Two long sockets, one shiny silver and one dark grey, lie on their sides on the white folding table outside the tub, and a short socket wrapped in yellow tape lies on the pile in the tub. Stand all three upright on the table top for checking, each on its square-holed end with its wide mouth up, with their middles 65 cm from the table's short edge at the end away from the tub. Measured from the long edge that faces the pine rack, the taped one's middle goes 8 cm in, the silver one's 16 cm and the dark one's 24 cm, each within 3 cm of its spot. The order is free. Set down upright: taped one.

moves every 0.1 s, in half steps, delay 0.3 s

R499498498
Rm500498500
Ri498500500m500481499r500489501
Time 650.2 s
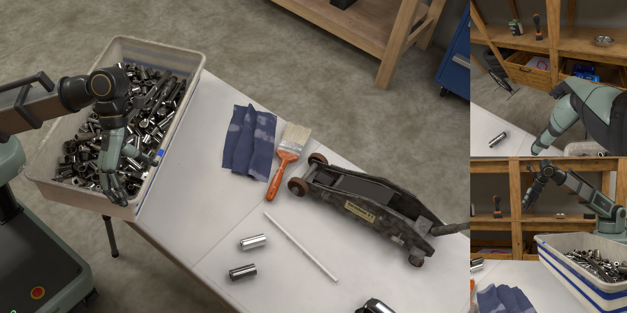C552 R462758432556582485446521418096t515488623i521606624m504606625r487607622e424724466

R500500497i496500500m500456485r500458494
Ri495500500m502444462r502436467
Rm502458456r503448447
Ri498500500m502481468r502476456
Rr501496478
Rm500499494r500499493
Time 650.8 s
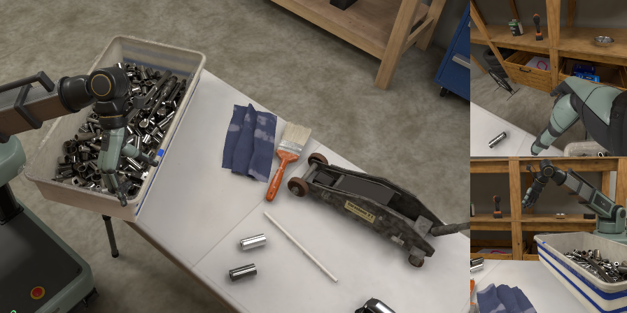C552 R463758432556582485446521418076t515488623i517605624m505553600r488551604e424724466

Ri499500500m500500495r500500495
R515510494500496500500r500501496
R541528488498488504500t500511503i500490503m500500497
R568546481496480505500t500502501i500499501m500500499
R585560478495474506500t500503501i500497501
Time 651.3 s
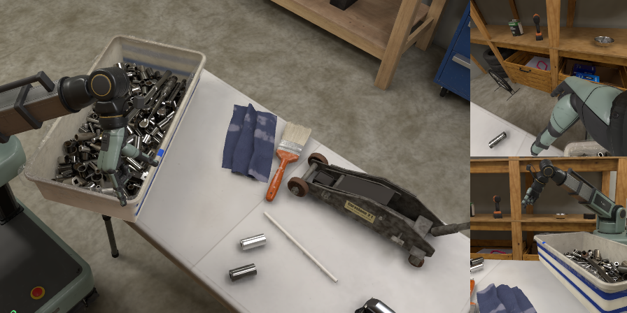C552 R463758432556582485446521418072t515488623i515605624m506543575r490539567e424724466

R593566475495470506500t500503500i500498500m500500501
R596568473493466507500
R598568472493462507500t500504500i500497500
R597568475493460507500t500503500i500497500
R597568475493460507500t500503500i500497500
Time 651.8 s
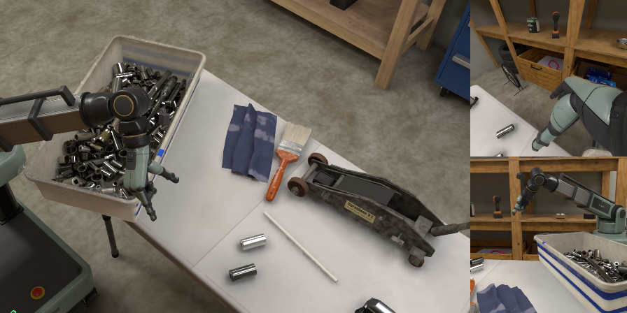C552 R479770429554584491460516410061t515494625i515598626m506543574r490540566e434732462

R597568475492460506500t500504500i500496500
R597568475492460506500
R597570475492460506500t500503500i500497500
R597570475492460506500t500505500i500495500
R597572477492460506500t500503500i500497500
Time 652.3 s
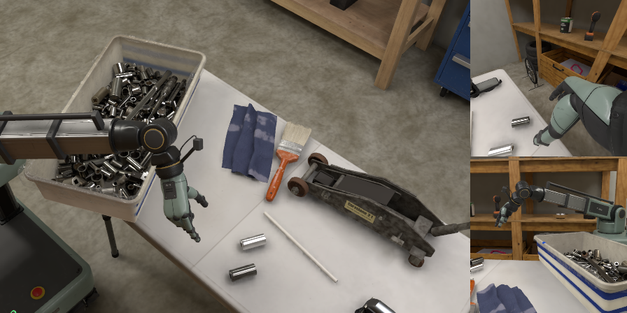C552 R500785424550587502488509401053t515500625i515593626m506543574r490540566e449744454

R595572478492462506500t500506500i500495500
R594572477492464503500t500507500
R579570480492468503500t500510500i500494500
R557570486494472502500t500508500i500492500
R530554493497480502500t500503500i500495500m500500499
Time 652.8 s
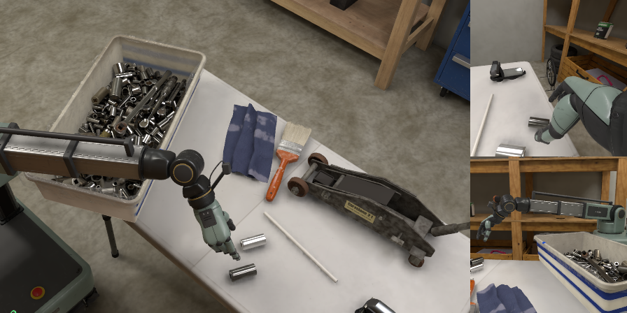C552 R521802419543590510517503402044t515506625i515587626m506543574r490540566e465758446

R511530495t501517497i502481497m500500497r500500498
Rt500499500i500500499m501500500r500500501
R499500498t500502499i500496499m500500501r500500501
Rt499493501i498507501r500500501
Ri499503501
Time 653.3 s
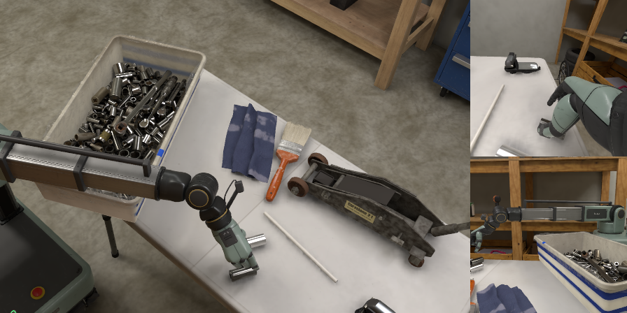C552 R531814417539591514533500406022t516521624i516572625m506543573r490540565e474769440

R499514498
R499540498i500501500
R500560497
R500562497
R498552497
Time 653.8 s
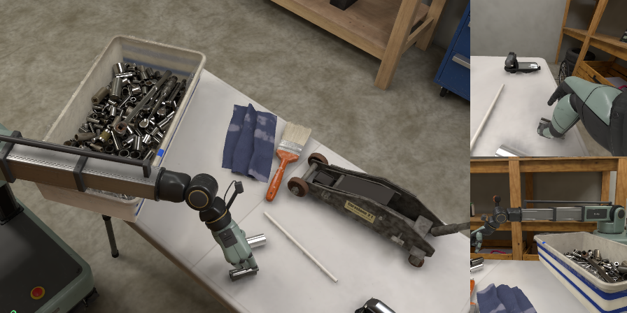C552 R531815417540591514533500406030t515515625i515578626m506543574r490540566e474770440

R499540498
R499532498
R499524498
R499514498
hold
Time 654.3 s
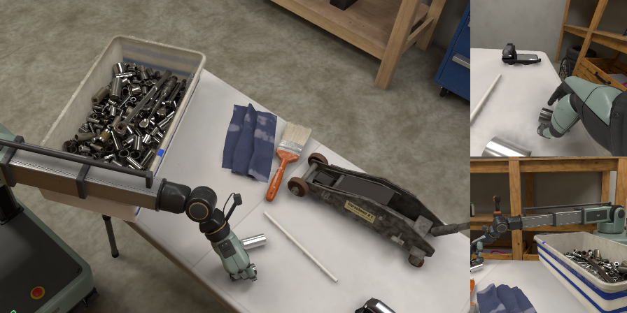C552 R531827417540591514533500406030t515515625i515578625m506543574r490540566e474781440

hold
Rt500503500i500498500
Rt500506500i500495500
hold
Rt500505500i500495500
Rt500505500i500495500
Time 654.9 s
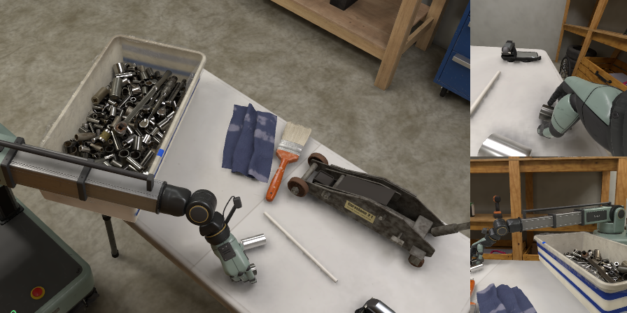C552 R531830417540591514533500406029t515516625i515577625m506543574r490540566e474784440

Rt500505500i500495500
Rt500505500i500495500
Rt500505500i500494500
Rt500503500i500499500
R499500498t500506498i500494498m500500499r500500499
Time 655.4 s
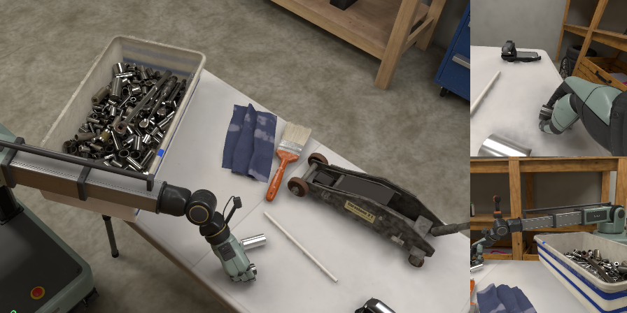C552 R531830417540591514533500406017t515524625i515570626m506543574r490540566e474784440

Rt501511497i501489497m500500497r500500497
Rt501515496i502485496
R499496498m500500497r500500497
R499488498t501515496m500500497r500500497
R499480498m500500497
R496470498m500500497r500500497
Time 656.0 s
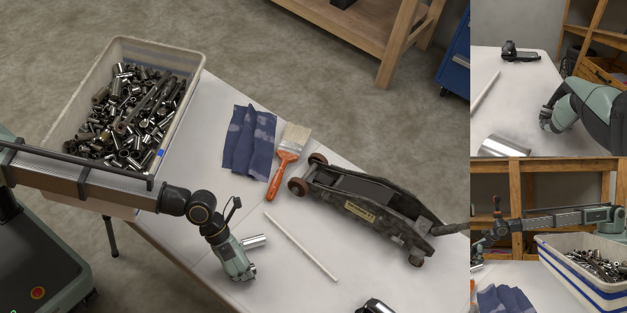C552 R531830417540591514533500406014t515527624i515568625m506544572r490540563e474784440

R493464497
R489458495i502486496m500500497r500501497
R488456494
R485456493m500500497r500501498
R483458493
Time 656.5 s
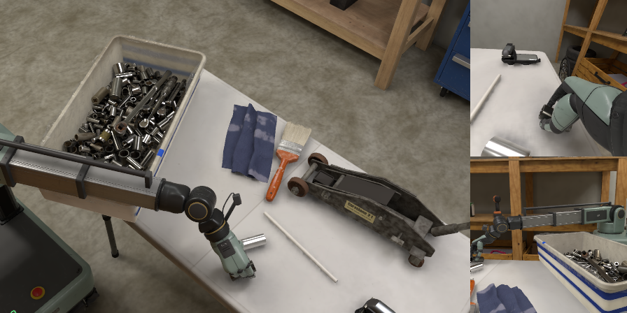C552 R530825417540591514533500406014t515527624i515568625m506544567r490540559e473780440

R480458492m500501498r500501498
R477462492
R484474494
hold
hold
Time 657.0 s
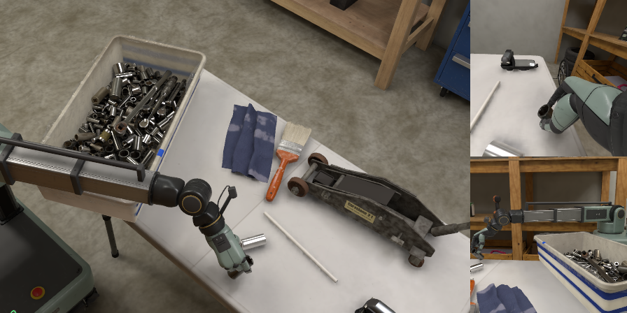C552 R527817416540591514533500406014t515527624i516568625m506544564r490542557e470773439

hold
hold
hold
R498496497
hold
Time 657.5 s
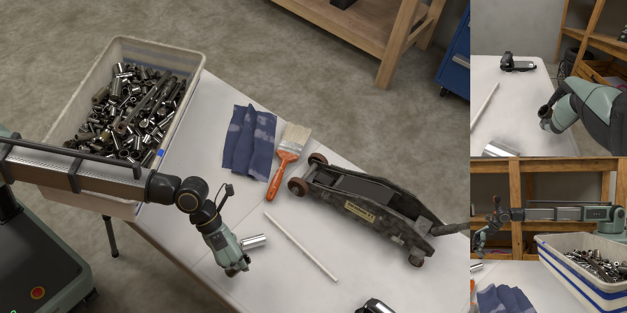C552 R525814415540591514533500406014t515527624i516568625m506545563r490542556e468770438

hold
R499496498
hold
hold
hold
R497494502t502513497i501487497m500501499r500501500
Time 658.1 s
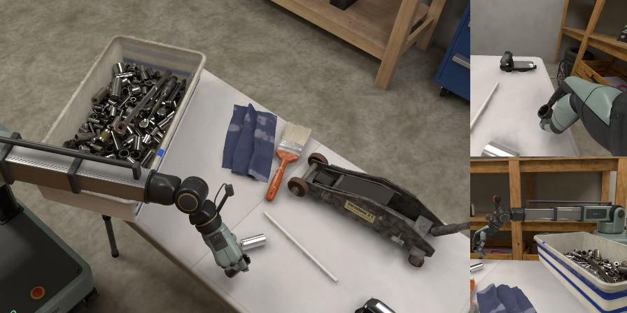C552 R525814415540591514533500406014t515527624i516568625m506545563r490542556e468770438

R494492509t502512497i501489497
R491488519t502511497
R489488525t502510498i501490498
R489490533
R488492535t501510498i501491498
R491494526t501509498
hold
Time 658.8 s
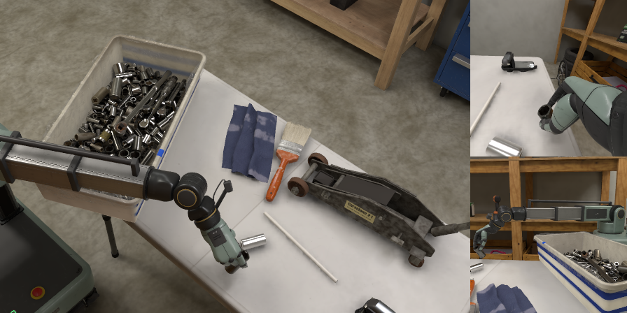C552 R524813418540591514533500406015t515527624i515568625m506546562r490543556e467769440

hold
hold
R498490521503498493500t501512497i502488497m500499501
R498484546505498487500t501520494i503480494m500499502r500499501
R498488583508496480500t502528490i504472490m500499501
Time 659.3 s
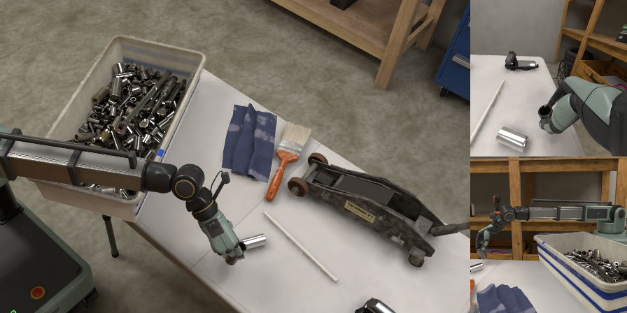C552 R523812423540591514533500406015t516527625i515568625m506546562r490543556e466768445

R498498604510496476500i505472490
R500506620510494473500t503529489i505472489r500501500
R502508624510492473500i505472489m500501499r500501499
R506506619510492476500t504528490
R509506612509492479500
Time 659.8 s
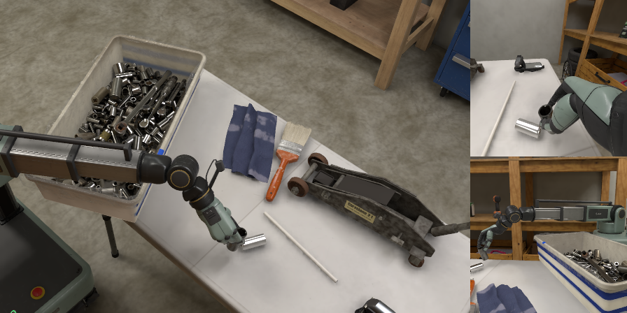C552 R523811435548586518535500406013t515528624i515567625m506544564r490542557e461770453

R509506595506494484500
R508508576503494488500
R505516548504496492500
R503524525504496495500
R500526507
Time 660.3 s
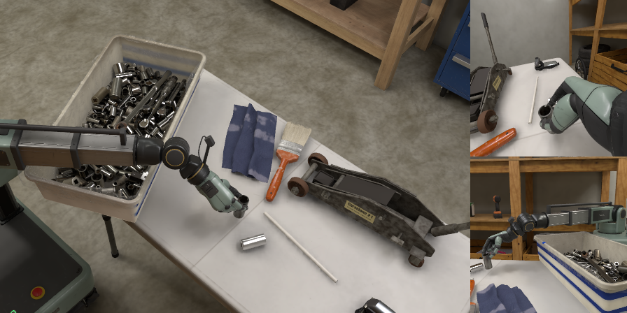C552 R525812461562574526540500408014t515528624i515567625m506545563r490543556e455777472

R500522500
R499516498
R499512498
hold
hold
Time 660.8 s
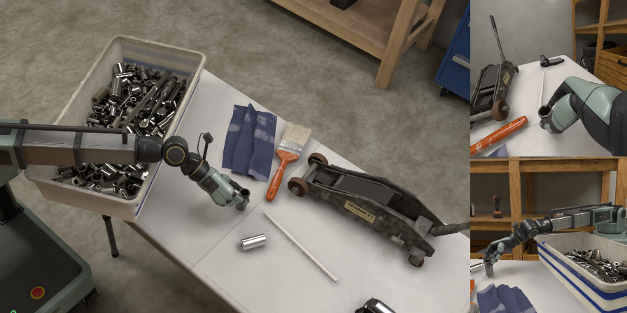C552 R526817468564571529542499409014t515528624i515567625m506545563r490543556e455782476

hold
R492498496t503526491i504475491
R487500492t502518495i503483495
Rt501506499i501494499
Rt500499500i501500500
R498498497i500501500
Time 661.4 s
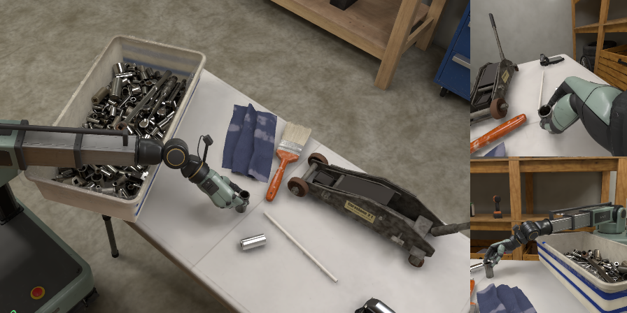C552 R526819468564571529542499409014t515528624i515567625m506545563r490543556e455784476

hold
Rt501500500i500501500
Rt501497500i500502500
Rt501492500i500506500m500499503r500499503
Rt500489500i500509500m500498507r500499505
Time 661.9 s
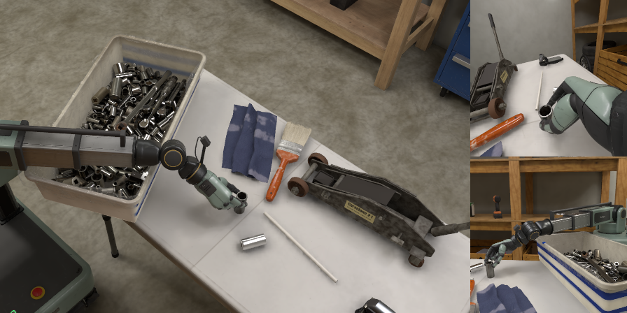C552 R525820467564571529542499409017t514525625i515570626m506545563r490543556e453784475

Rt500490500i500510500m500498507r500499505
Rt500494500i500505500m500499507r500499505
Rm500500505r500499505
Rr500499504
Rr500499503
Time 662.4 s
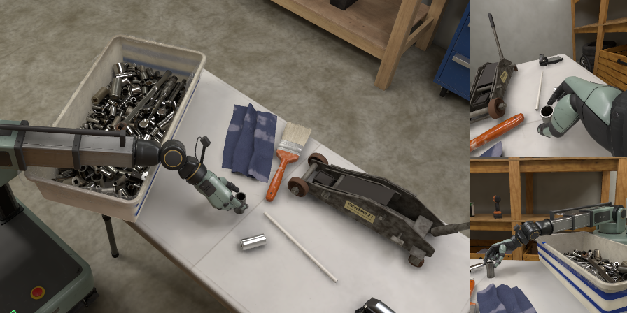C552 R525820467564571529542499409028t515517625i515577626m506544567r490542559e453784475

R499496498m500500501
R495482496
R490466490t500502500i500498500
R499456468499502506500
R514460443498506511500t500507499i500494499m500500498r500500499
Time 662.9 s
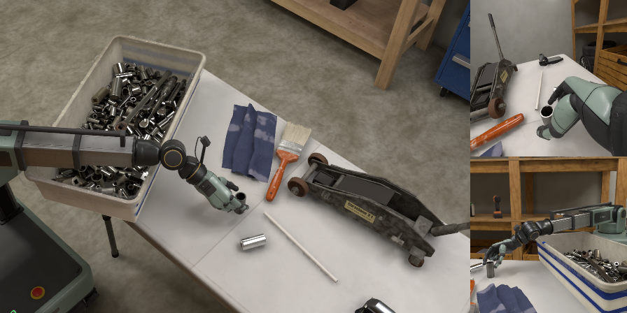C552 R524819467564571529542499409034t515513625i515580626m506543574r490540566e453784475

R536468420494508522500t500502500i500498500m500501500r500500501
R552478408491510531500t500504500i500496500r500500499
R561482410486510539500t500499500i500501500m500500501r500500501
R561486417485510540500i500501500
R549500435484508539500
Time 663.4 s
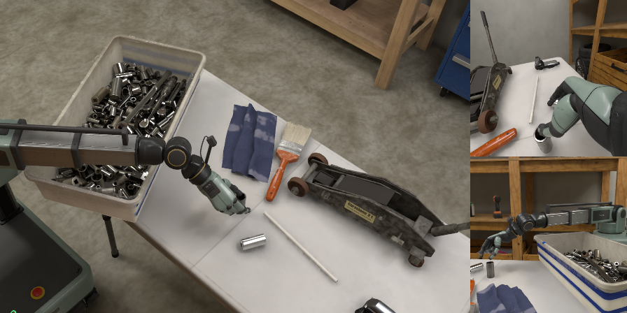C552 R527812457558577525539501408028t515517624i515576625m506544573r490540566e457776470

R538516453484506533500
R521520475489504523500
hold
hold
hold
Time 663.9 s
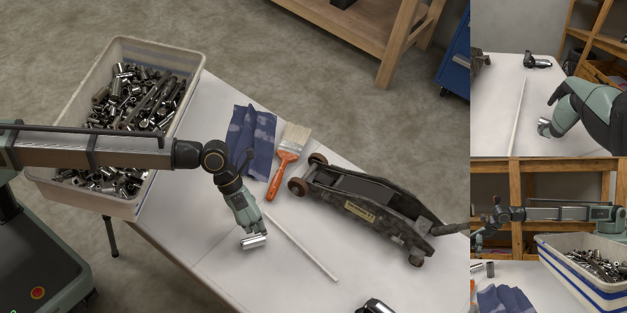C552 R538813442535593513533501406029t515517624i515577625m506543574r490540566e481767461

hold
R500526497500498500500
R500550497
R499566498
R500558500
R499546498
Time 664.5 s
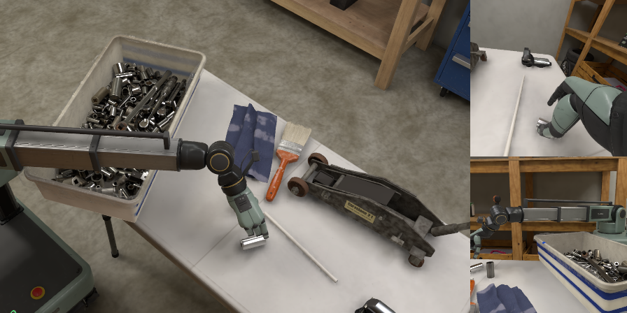C552 R538814441533594511532500405029t515516624i515577625m506543574r490540566e484769461

R499536498
R499526498
R499520498
R499510498
R499504498
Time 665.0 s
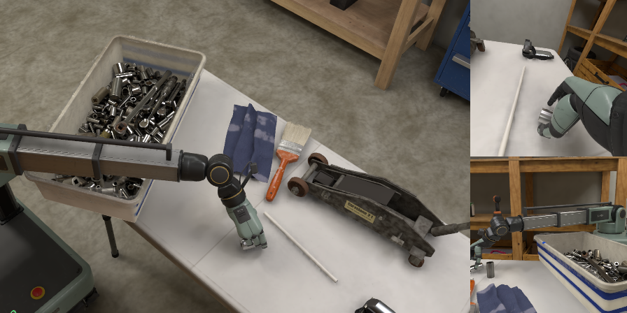C552 R538827441532594511533500406029t515516624i515577625m506543574r490540566e484780461

hold
Rt500502500i500498500
Rt500505500i500495500
Ri500495500
Rt500504500i500495500
Rt500504500i500495500
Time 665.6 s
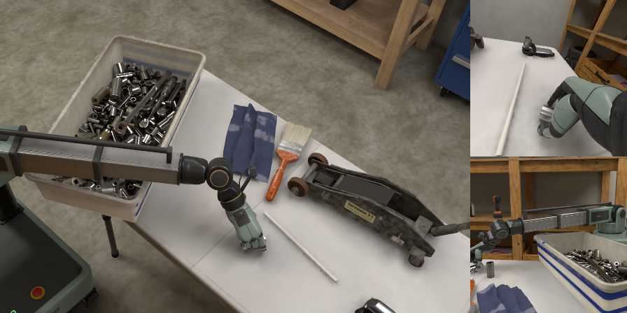C552 R538830441532594511533500406029t515517624i515577625m506543574r490540566e484782461

Ri500495500
Rt500504500i500494500
Rt500504500i500494500
Rt500504500i500497500
Rt500503500i500496499r500500499
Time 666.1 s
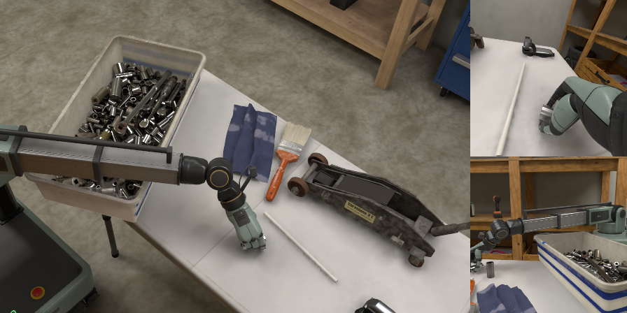C552 R538830441532594511533500406019t515523624i515570626m506543574r490540566e484782461

Rt500507498i501492497m500500498r500500497
Rt500507498i501491497m500500497
Rt500509498i501490498m500500497r500500497
R499488498m500500497r500500497
R499480498t501510498m500500497
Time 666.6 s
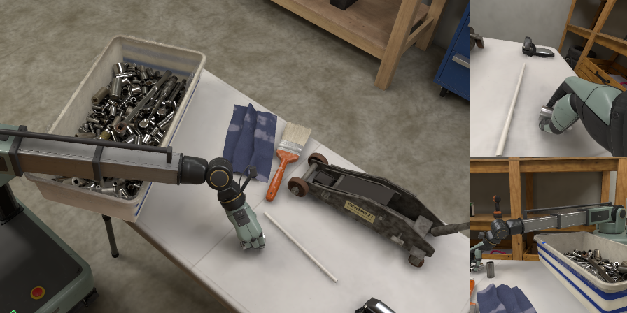C552 R538830441532594511533500406016t515525625i515567626m506543574r490540566e484782461

R496470498t501509498i501491498m500500497r500500497
R493464497
R489458495m500500497r500501497
R488458494
R484458492
